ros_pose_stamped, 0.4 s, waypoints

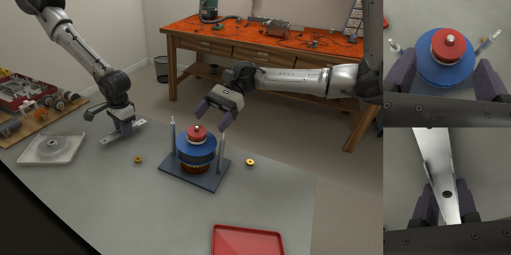R 157 -263 35, 0 0 -100, -5 -100 0, 28. L 52 28 159, 88 -7 -47, -8 -100 -1, 78. Base. Camera 494 321 531, -62 -50 -61, -64 77 2
right_pose: {position: {x: 0.1573, y: -0.2627, z: 0.0354}, orientation: {x: -1.000, y: 0.023, z: -0.002, w: 0.002}}
right_gripper: {position: 0.0276}
left_pose: {position: {x: 0.0517, y: 0.0278, z: 0.1590}, orientation: {x: 0.856, y: -0.038, z: 0.516, w: 0.019}}
left_gripper: {position: 0.0780}
base: {forward: 0.0000, left: 0.0000, turn_left: 0.000}

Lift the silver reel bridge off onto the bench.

right_pose: {position: {x: 0.1571, y: -0.2629, z: 0.0344}, orientation: {x: -0.999, y: 0.032, z: -0.001, w: 0.001}}
right_gripper: {position: 0.0000}
left_pose: {position: {x: 0.0561, y: 0.0264, z: 0.1579}, orientation: {x: 0.856, y: -0.040, z: 0.515, w: 0.021}}
base: {forward: -0.0001, left: -0.0001, turn_left: 0.000}
